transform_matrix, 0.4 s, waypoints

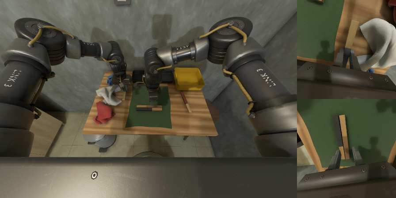R 474 -21 76, 0 0 -100, 100 10 0, 36. L 590 168 51, 0 -1 -100, -1 100 -1, 19. Base. Head 0 55. Camera 122 1 602, 57 0 -82, 0 -100 0
right matrix: -0.095 0.995 -0.002 0.474 0.995 0.095 -0.002 -0.021 -0.002 -0.002 -1.000 0.076; gripper: 0.036
left matrix: -1.000 -0.008 0.003 0.590 -0.009 1.000 -0.007 0.168 -0.003 -0.007 -1.000 0.051; gripper: 0.019
base: 0.000 0.000 0.000
head: 0.001 0.961

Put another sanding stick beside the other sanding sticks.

right matrix: -0.367 0.930 0.001 0.482 0.930 0.367 -0.001 -0.062 -0.001 0.000 -1.000 0.079
left matrix: -0.984 -0.178 -0.003 0.575 -0.178 0.984 -0.003 0.149 0.004 -0.003 -1.000 0.090; gripper: 0.000
